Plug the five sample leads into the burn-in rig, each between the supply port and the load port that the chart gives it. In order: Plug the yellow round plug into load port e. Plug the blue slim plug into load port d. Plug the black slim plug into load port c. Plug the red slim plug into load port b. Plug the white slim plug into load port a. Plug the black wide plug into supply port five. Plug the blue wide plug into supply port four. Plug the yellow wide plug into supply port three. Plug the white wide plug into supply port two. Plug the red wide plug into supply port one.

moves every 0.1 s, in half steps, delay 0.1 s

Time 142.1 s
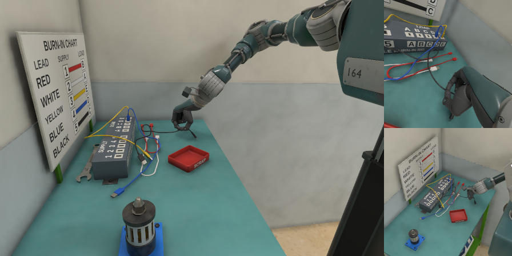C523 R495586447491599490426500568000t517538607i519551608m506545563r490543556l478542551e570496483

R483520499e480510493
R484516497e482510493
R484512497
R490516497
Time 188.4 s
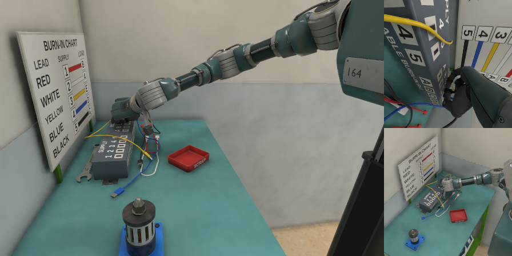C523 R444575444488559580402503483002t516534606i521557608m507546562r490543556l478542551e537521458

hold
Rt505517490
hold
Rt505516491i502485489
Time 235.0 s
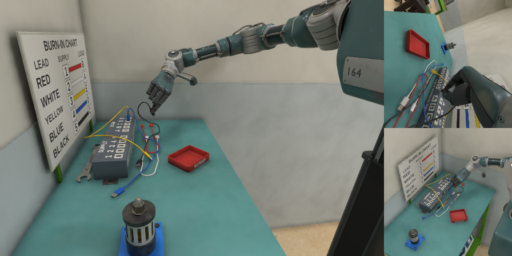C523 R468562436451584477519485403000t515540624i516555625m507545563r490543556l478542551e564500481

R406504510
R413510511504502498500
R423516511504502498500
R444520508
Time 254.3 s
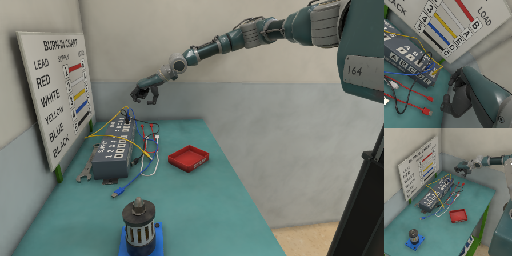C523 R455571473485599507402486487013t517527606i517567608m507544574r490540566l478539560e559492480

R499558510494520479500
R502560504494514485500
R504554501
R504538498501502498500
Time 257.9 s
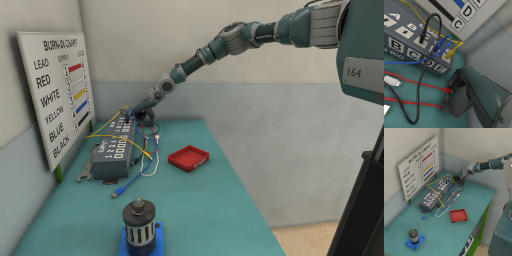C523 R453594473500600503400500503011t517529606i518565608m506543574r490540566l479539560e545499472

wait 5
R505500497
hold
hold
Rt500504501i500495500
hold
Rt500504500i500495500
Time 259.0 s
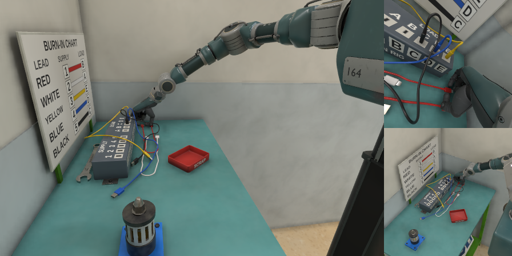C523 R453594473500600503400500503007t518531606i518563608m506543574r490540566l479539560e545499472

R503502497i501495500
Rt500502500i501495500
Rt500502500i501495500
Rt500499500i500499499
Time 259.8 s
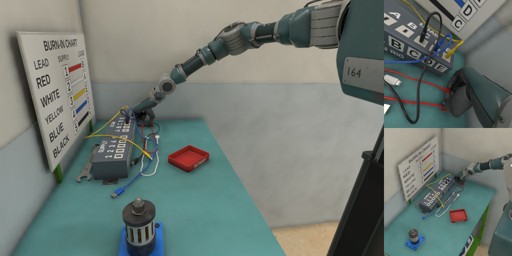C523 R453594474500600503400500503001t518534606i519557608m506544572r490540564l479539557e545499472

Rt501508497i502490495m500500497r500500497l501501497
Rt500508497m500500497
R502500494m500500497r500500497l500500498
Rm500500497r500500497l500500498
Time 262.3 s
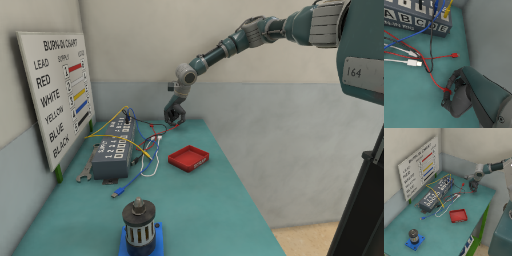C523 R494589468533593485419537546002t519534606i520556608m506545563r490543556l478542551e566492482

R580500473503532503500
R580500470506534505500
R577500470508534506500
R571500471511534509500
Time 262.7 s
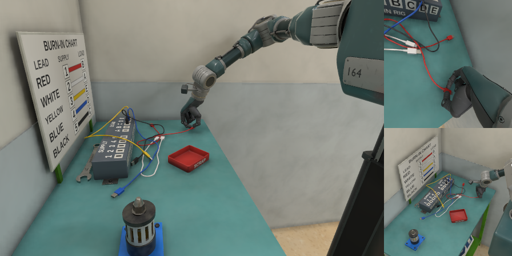C523 R512589462524595481433531567002t519534606i520556608m506545563r490543556l478542551e580491486

R567502473512534510500
R561502473514532512500
R557504475515532510500e501504498
R549504476516532508500
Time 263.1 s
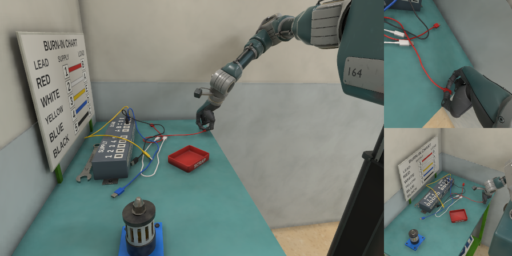C523 R523590458513598485446519582002t519534606i520556608m506545563r490543556l478542551e584490486

R542504478519532508500
R534504481518530507500
R527508486516526506500
R516508490512520505500
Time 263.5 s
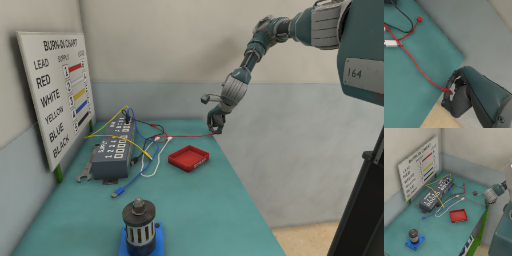C523 R531591454505600496465505594002t519534606i520556608m506545563r490543556l478542551e578492485

R508508494509512502500
R504504498504506501500
R503502500
hold
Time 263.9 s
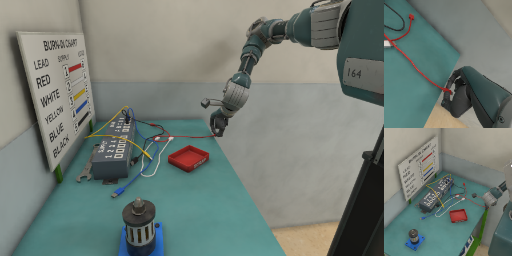C523 R532592454503600501473500596002t519534606i520556608m506545563r490543556l478542551e572494484

hold
hold
hold
R500500497
hold
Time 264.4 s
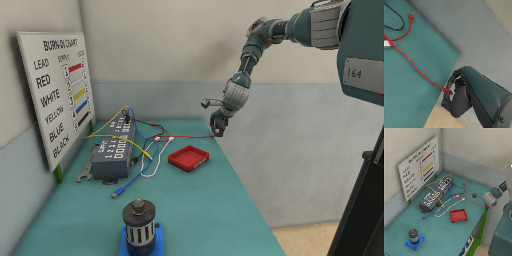C523 R532592454503600501473500596002t519534606i520556608m507545563r490543556l478542551e572494484

R500500500
hold
hold
hold
R500502497500504500500
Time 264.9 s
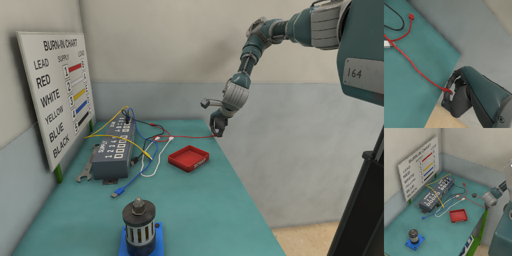C523 R532592454503600501473500596002t519534606i520556608m506545563r490543556l478542551e572494484

R498506496500506500500
R498508496500506500500
R500506497
R501506498
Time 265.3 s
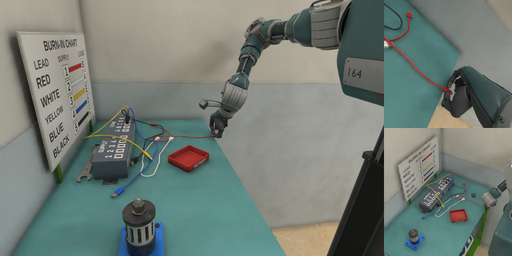C523 R532593454503600501476500597002t518534606i520557608m506545563r490543556l478542551e570494483

R500508500
hold
hold
R498506499
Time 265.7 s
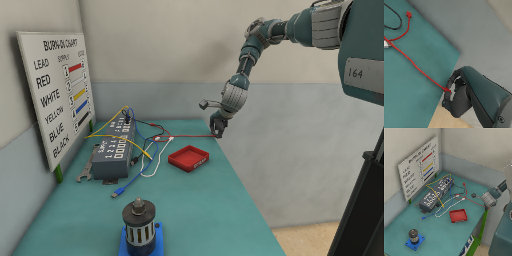C523 R532594454503600501476500597001t518534606i520557608m506545563r490543556l478542551e570495483

hold
hold
hold
hold
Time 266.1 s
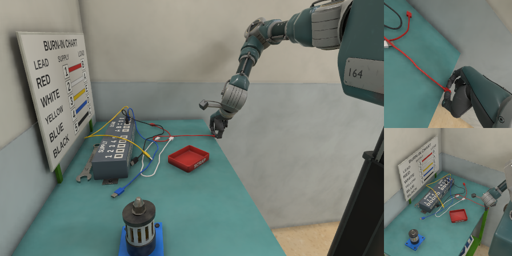C523 R532594454503600501476500597001t517534606i520557608m506545563r490543556l478542551e570495483

R500502497
R498500499t503510495
R498498499
R497496497
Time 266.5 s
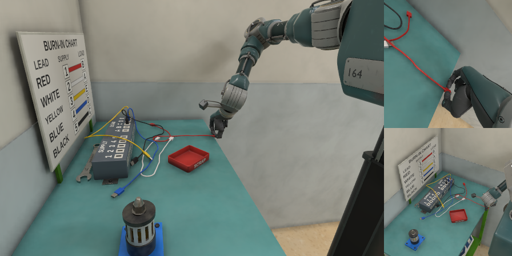C523 R532593454503600501476500597001t518534606i520557608m506545563r490543556l478542551e570495483

R497498497
hold
R500500497
hold
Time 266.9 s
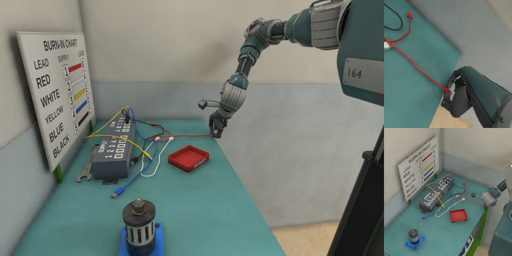C523 R531593454503600501476500597002t519534606i520557608m506545563r490543556l478542551e569495483

hold
Rt501506498i500494497
Rt501500500i500499500
Rt500499500i500501500
Rt500498500i500502500
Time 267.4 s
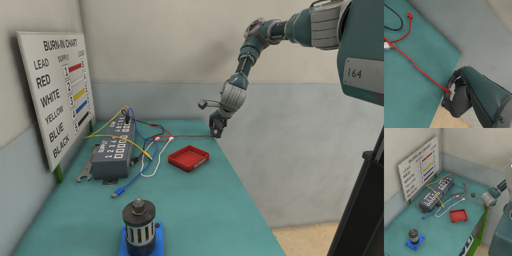C523 R531593454503600501476500597002t519534606i520557609m506545563r490543556l478542551e569495483

Rt500497501i500503500
Rt500496500i500503500
Rt499493501i499508500m500499504r500498504l501498502
Rt499496499i498507499m500498507r500499504l500499502
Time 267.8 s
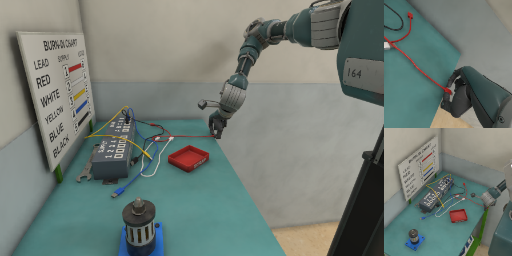C523 R531593454503600501476500597009t518529607i520562609m507544564r490543556l478541551e569495483

Rt499498500m500498507r500498507l501498506
Rm500500506l500500504
Rm500501504r500500503l500499502
Rm500501503r500500502l500500502
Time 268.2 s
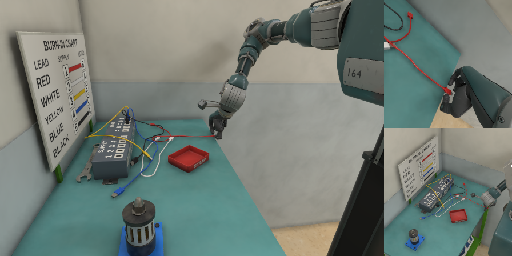C523 R531593454503600501476500597013t517527607i518567608m507543571r490541563l478540556e569495483

R501496498r500500502
R501494498m500500501
R501490498r500500502l501500501
R501484498l501500501
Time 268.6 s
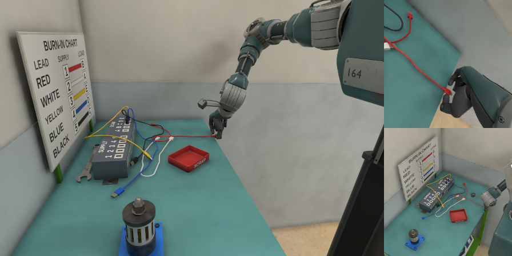C523 R531593454503600501476500597013t517527607i518567608m506543574r490541565l478540558e570495483

R501476498
R503470500l500499501
R503470500497496500500
R503474500496488499500
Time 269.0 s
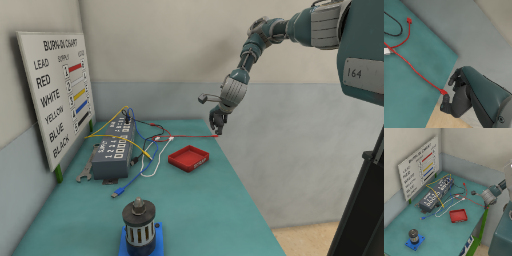C523 R531588454503600501476500597013t517527607i518567608m506543574r490541566l479539559e573493484

R501480498492478501500
R500484500489470501500
R500488500486464501500
R500490500486464501500
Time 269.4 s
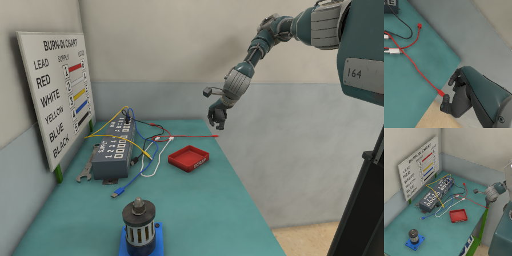C523 R531584454504600494460507591013t517527607i518567608m506543574r490541566l478539560e583490486

R500490500487464500500
R498492499487464497500
R497494500487464497500
R497494500487464497500
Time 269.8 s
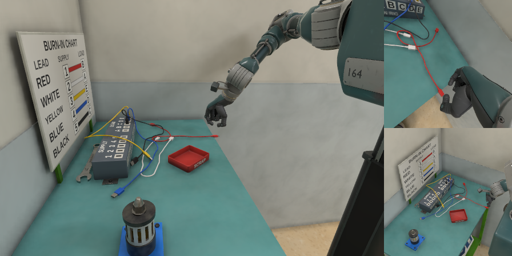C523 R531582453508599486437516576013t517527607i518567608m506543574r490541566l478539560e595486486

R497494500487464497500
R497496497488464495500
R497496497488464495500e515490497
R496496499491464495500
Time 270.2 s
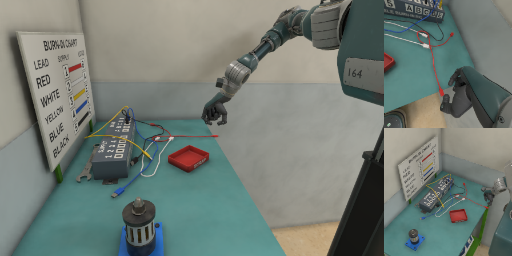C523 R530582453518596479419526553013t517527607i518567608m506543574r490541566l478539560e601482486

R496498499491464495500
R497500497491462495500
R495500496491462495500
R495498496494462495500
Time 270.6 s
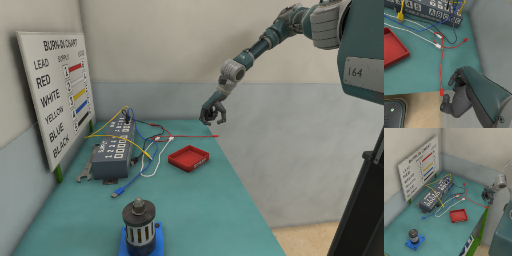C523 R530581453526594479410532530013t517527607i518567608m506543574r490541566l478539560e601481486

R495498496494462495500
R497500497495462496500
R497500497495462496500e490508502
R498500496495462496500
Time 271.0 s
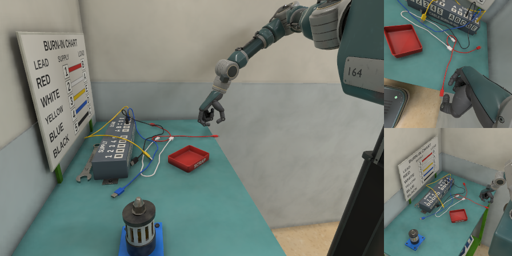C523 R529581453535592483407536503013t517527607i518567608m506543574r490541566l478539560e598479486

R497500495494462498500
R498500496496462499500
R497498497496462499500
R495498496496462499500
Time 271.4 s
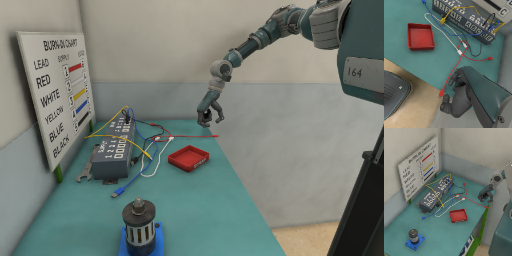C523 R529581453541591491411537473013t517527607i518567608m506543574r490541566l478539560e594482486

R498500496496462499500
R498500496494462501500
R498500496493462502500
R498500496493462502500
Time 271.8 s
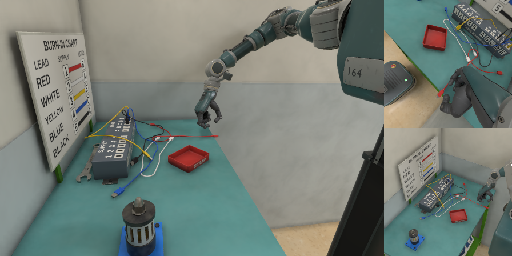C523 R528581453542591498422535448013t517527607i518567608m506543574r490541566l478539560e590484486

R498500496493462502500
R498498496493462502500
R498498496492462501500
R498500496490462499500
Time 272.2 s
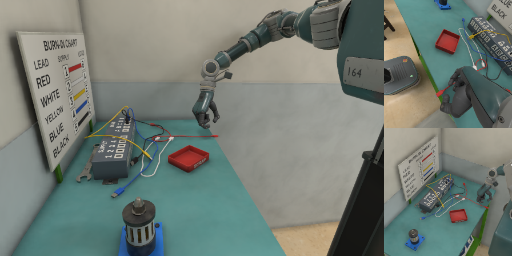C523 R527581453541591504439531427013t517527607i518567608m506543574r490541566l478539560e586486486

R498502496489464501500
R498502496489464501500
R498500496489464501500
R498500496489464501500
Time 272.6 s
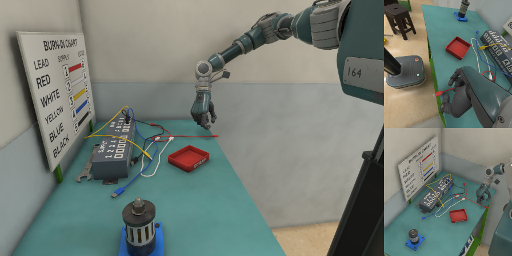C523 R526582452540592507458524412013t517527607i518567608m506543574r490541566l478539560e582488486

R499502494488464498500
R501504496488464498500
R501504496487464497500
R501506496487464497500
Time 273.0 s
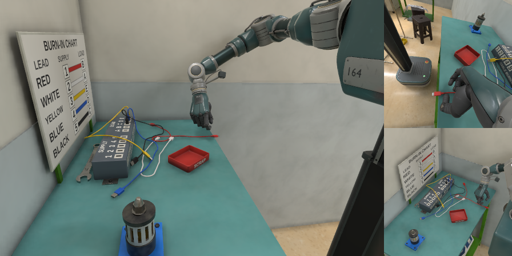C523 R526583452538592509486515402013t517527607i518567608m506543574r490541566l478539560e574491485

R499506494488464495500
R501508496488464495500
R501508496488466493500
R501508496490468494500
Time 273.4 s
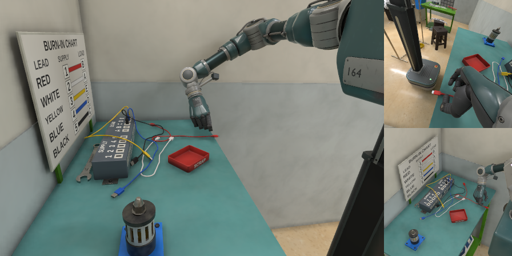C523 R526584452539592510509507401013t517527607i518567608m506543574r490541566l478539560e568494483

R501510496491474495500
R503514497495482496500
R504512498497490497500
R503506500
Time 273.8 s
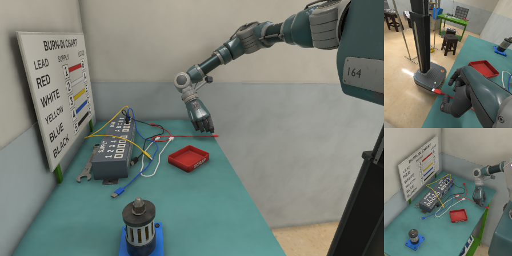C523 R525587451541591511526500403013t517527607i518567608m506543574r490541566l478539560e561498480

hold
hold
hold
R504500498t500502499i500498499
R507504498t500505499i500496499m500500498r500500498l501501498
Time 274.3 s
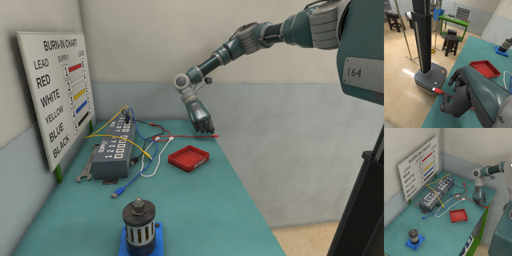C523 R526587452541591511527500404013t517527607i518567608m506543574r490541566l478539560e560498480

R510506501502502501500t500502500i500499500m499500500r500499500l501500500
R512506502500504503500t500500501m500500501
R512506502r500500501l500500501
R510506501499504502500t500499500
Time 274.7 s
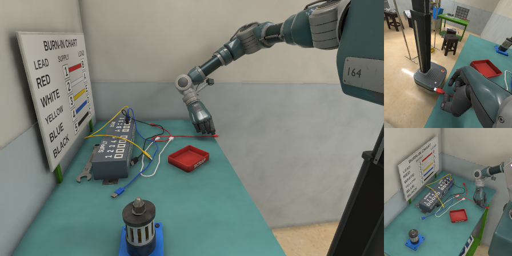C523 R527588452540591510525500403010t517529607i518565607m506543574r490540566l479539559e562498480

R510506501
R512508502500504503500
R510508501
R510506501
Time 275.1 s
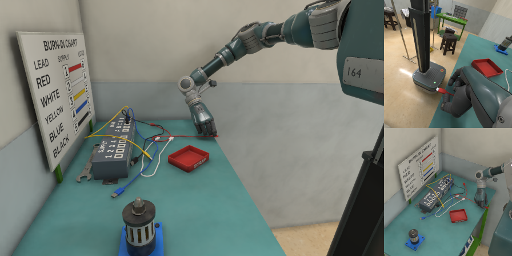C523 R529591452539592509523500403011t517529606i518565607m506543574r490540566l479539559e563498481

R508508499502502501500
R507510501
R506510499499502502500
R504508498
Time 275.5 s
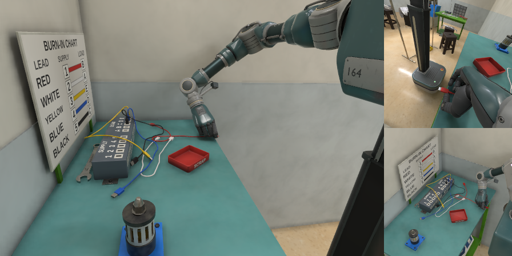C523 R530592453539592509522501402011t517529606i518565607m506543574r490540566l479539559e564498481

R503508497
R501510498
R501510498e488500495
R501498498e498502499
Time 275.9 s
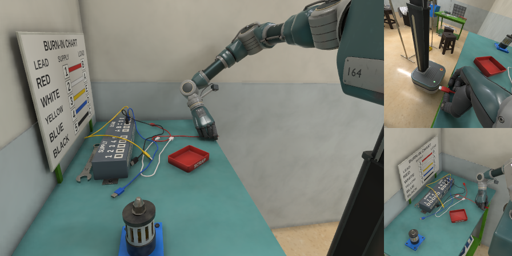C523 R530594453539592508521500402010t518529606i518565607m506543574r490540566l479539559e563498481

hold
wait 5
R504500498
Rt500499500
Rt500499501
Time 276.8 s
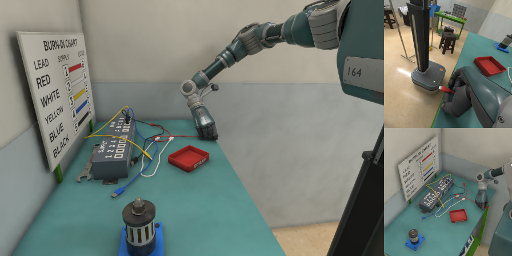C523 R530594453538592508521500402011t517528606i518565607m506543574r490540566l479539559e563498481

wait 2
R506498499
R509498502
R510500503
R509500502
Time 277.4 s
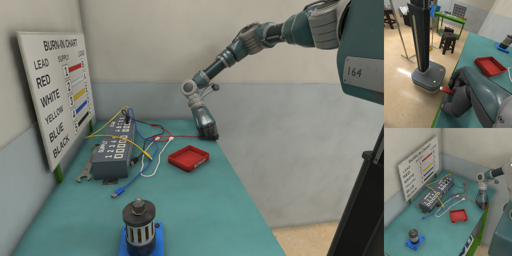C523 R531594453538592508521500402011t517528607i518565607m506543574r490540566l479539559e564498481

R508502499
R507504501
Rt500500499
hold
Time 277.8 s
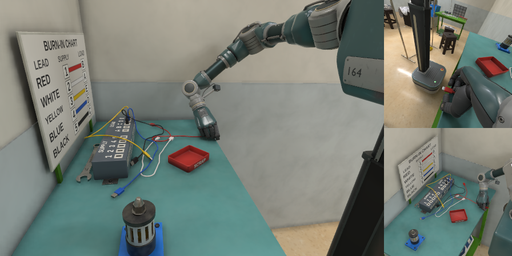C523 R532595453538592508521500402011t518528607i518565607m506543574r490540566l479539559e564498481

hold
Rt500505500i500496500
hold
Ri500495500
Rt500502500i501495500
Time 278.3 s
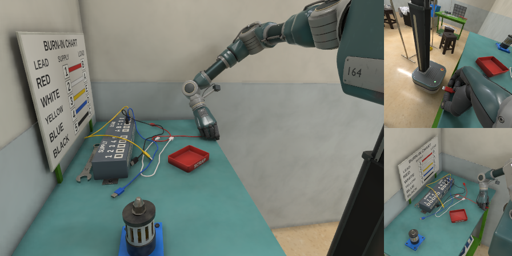C523 R532595454538592508521500402005t518532606i518561607m507543574r490540566l479539559e564498481

hold
Rt500502500i501495500
Rt500499499i500499499
Rt500504497i500496497m500500498r500500498l500500498
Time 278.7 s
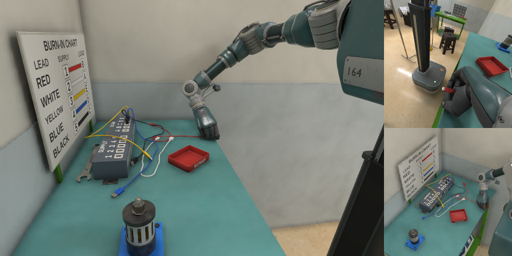C523 R532595453538592508521500402002t518533607i519558608m507543574r490540566l479539559e564498481

Rt501508495i501493495m500500497r500500497
Rt501510496i502492496m500500497r500500497l501500497
Ri502490496m500500497r500500497
Rt500507497i501491496m500500497r500500497l501501498
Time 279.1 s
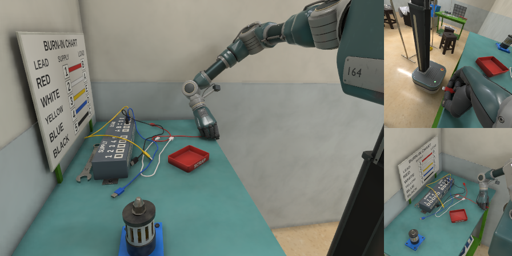C523 R532595454538592508521500402001t518535605i519557607m507543571r490540563l479539557e564498481

Rt500504499i500495498m500500497r500500497l501501498
Rt500503499m500500497r500500497l500500498
Ri501496498m500500497l500500498
Rm500500497r500501497l500500498
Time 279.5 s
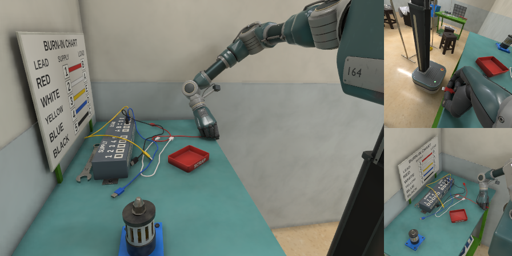C523 R532595453538592508521500402001t517534606i518557608m507544567r490540560l479540554e564498481

Rm500500497l500501498
hold
Rm500501498r500501498l500501499
R503496497t501506497i501494496l500501499
R503492497i501493496m500501499r500501499
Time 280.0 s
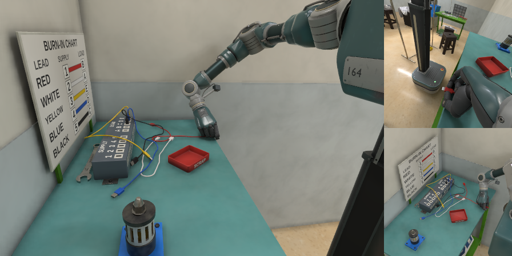C523 R532595453538592508521500402001t517534606i519557608m507544564r490541557l478541552e564498481

R501486498t501508497i501492496r499501499
R501480498
R501466498502502501500
R501444498502504504500
